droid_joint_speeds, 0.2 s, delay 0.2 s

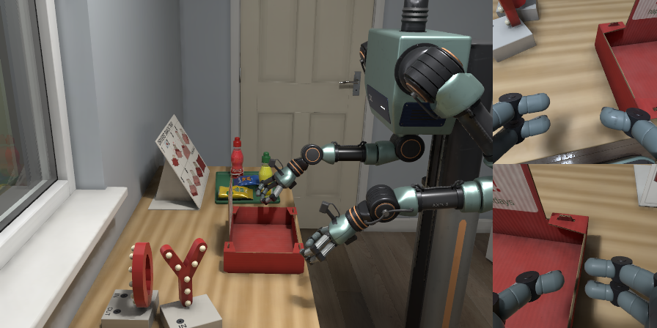R joints -27 -2 116 13 -42 71, 439 -196 844, 74 16 -66, 20 -98 0, 18, tips 0 -18 129, 12 17 130, -12 17 130. L joints -49 7 132 14 -34 75, 332 217 878, 74 -15 -65, -23 -97 -3, 44, tips 0 31 129, 12 -30 130, -12 -30 131. Torso joints 783. Base. Camera 478 1304 1485, 0 -95 -32, -100 -1 1

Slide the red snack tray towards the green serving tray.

[0.10, -0.07, -0.40, -0.27, 0.33, 0.30, 0.86, 0.000, 0.000, 0.000, 0.000, 0.000, 0.000, 0.000, 0.000, 0.000, -0.03, 0.04, 0.01, -0.01, 0.04, 0.07, 0.65, 0.000, 0.000, 0.000, 0.000, 0.000, 0.000, 0.000, 0.000, 0.000, 0.000, 0.000, 0.000, 0.00]
